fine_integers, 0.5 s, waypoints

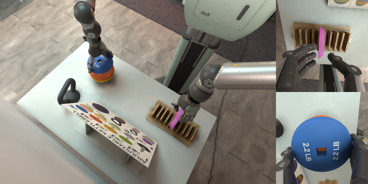R 333 -472 146, -1 -1 -100, -97 23 0, 126, tips 0 -78 144, 23 71 147, 0 75 146, -23 72 147. L 432 29 182, 0 1 -100, -17 -99 -1, 27, tips 0 23 145, 23 -21 147, 0 -22 146, -23 -21 146. Base. Camera 761 -92 899, -42 -13 -90, -41 91 6
33260,-47240,14600,19389,-24547,97,12610,0,-7792,14366,2303,7142,14696,0,7527,14570,-2303,7200,14673,43227,2932,18183,-31238,2630,35,2665,0,2280,14516,2303,-2106,14689,0,-2155,14633,-2303,-2140,14630,0,0,0

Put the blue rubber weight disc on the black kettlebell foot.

33293,-47115,13509,19283,-24638,80,12077,0,-3784,15170,2303,4554,15193,0,5284,15153,-2303,4849,15165,43064,3245,15875,-31242,2490,51,2652,0,2310,14476,2303,-2116,14645,0,-2143,14639,-2303,-2133,14636,4,-8,-1
